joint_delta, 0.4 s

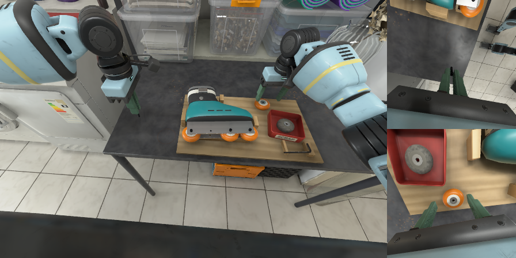R joints 104 21 -52 51 56 -100 16, 682 -259 796, 1 0 -100, -9 100 0, 72. L joints 127 43 -90 103 94 -92 151, 519 204 873, -1 0 -100, -100 0 1, 9. Torso joints 318. Base. Camera 214 5 1208, 58 4 -81, 7 -100 0

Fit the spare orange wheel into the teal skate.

R478504500513495514506500 L500500500500500500500491 B500500500
